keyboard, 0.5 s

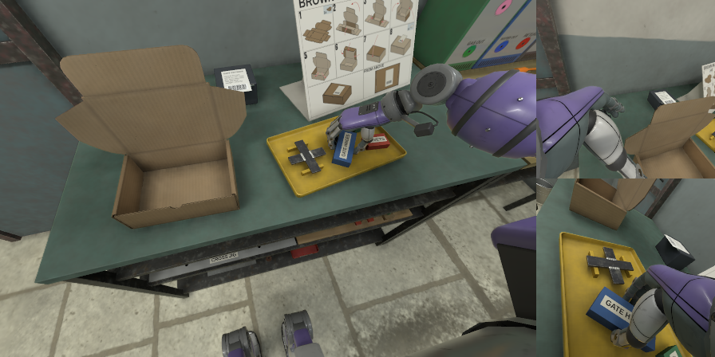R 205 428 371, -1 100 0, -94 -1 33, 44, tips 15 16 124, 21 76 125, 4 75 125, -13 75 122. L -390 157 240, 61 79 7, 16 -4 -99, 96, tips 15 12 123, 21 -106 124, 4 -106 125, -13 -107 122. Base. Head -14 58. Camera 449, 0 84 54, 100 0 0

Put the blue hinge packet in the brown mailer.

R> r22 x20 thumb 1 16 -4 index 0 -11 -1 middle 0 -8 -2 ring 0 -3 -1
